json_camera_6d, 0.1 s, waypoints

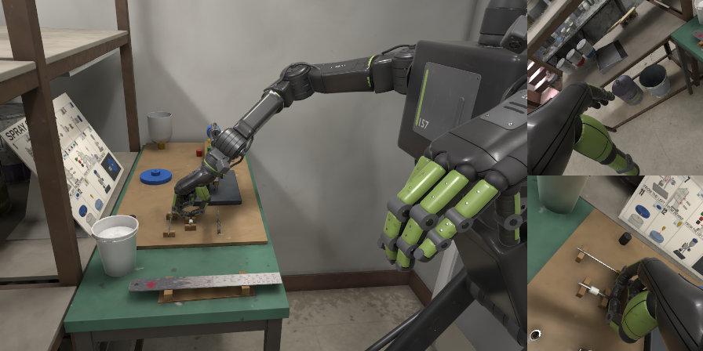R -191 109 1016, -3 94 34, -100 0 -10, 0, tips 18 39 106, 21 53 108, 6 45 63, -10 43 56, -22 42 51. L 169 56 347, -4 92 40, 98 -3 17, 96, tips 15 12 123, 21 -106 124, 4 -106 125, -13 -107 122, -28 -104 102. Base. Camera 534, 4 -92 -40
{"right": {"position": [-0.191, 0.109, 1.016], "rotation": [0.094, 0.339, -0.936, -0.995, 0.002, -0.099], "gripper": 0.000, "thumb": [0.018, 0.039, 0.106], "index": [0.021, 0.053, 0.108], "middle": [0.006, 0.045, 0.063], "ring": [-0.010, 0.043, 0.056], "little": [-0.022, 0.042, 0.051]}, "left": {"position": [0.169, 0.056, 0.347], "rotation": [-0.170, -0.402, 0.900, 0.985, -0.029, 0.172], "gripper": 0.096, "thumb": [0.015, 0.012, 0.123], "index": [0.021, -0.106, 0.124], "middle": [0.004, -0.106, 0.125], "ring": [-0.013, -0.107, 0.122], "little": [-0.028, -0.104, 0.102]}, "base": [0.000, 0.000, 0.000]}

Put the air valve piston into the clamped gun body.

{"right": {"position": [-0.190, 0.092, 1.008], "rotation": [0.094, 0.339, -0.936, -0.995, 0.002, -0.100], "gripper": 0.000, "thumb": [0.019, 0.046, 0.103], "index": [0.021, 0.045, 0.103], "middle": [0.006, 0.044, 0.063], "ring": [-0.010, 0.043, 0.055], "little": [-0.021, 0.041, 0.051]}, "left": {"position": [0.169, 0.056, 0.347], "rotation": [-0.170, -0.401, 0.900, 0.985, -0.029, 0.173], "gripper": 0.096, "thumb": [0.015, 0.012, 0.123], "index": [0.021, -0.106, 0.124], "middle": [0.004, -0.106, 0.125], "ring": [-0.013, -0.107, 0.122], "little": [-0.028, -0.104, 0.102]}, "base": [0.000, 0.000, 0.000]}
